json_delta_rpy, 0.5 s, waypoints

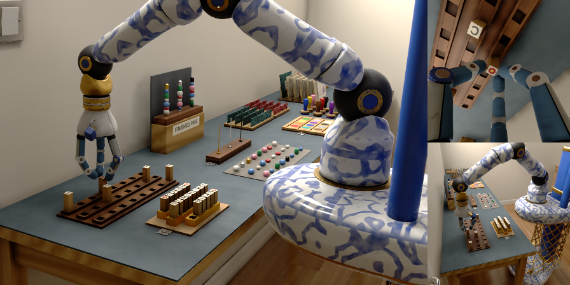R 599 151 60, -1 0 -100, 100 0 -1, 16, tips 0 -28 147, 9 5 146, -8 5 147. Base. Camera -155 1070 482, 43 -86 -28, -89 -46 4

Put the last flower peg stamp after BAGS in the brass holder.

{"arm": {"position": {"x": 0.7, "y": 0.2, "z": -7.4}, "rotation": {"roll": 0.0, "pitch": -0.1, "yaw": 0.0}, "grip": 0.08, "thumb": {"thumb_x": 0.0, "thumb_y": 1.7, "thumb_z": 0.0}, "index": {"index_x": -2.9, "index_y": -1.5, "index_z": -1.5}, "middle": {"middle_x": 2.9, "middle_y": -1.5, "middle_z": -1.5}}, "base": {"forward": -0.1, "left": 0.0, "turn_left": 0.0}}
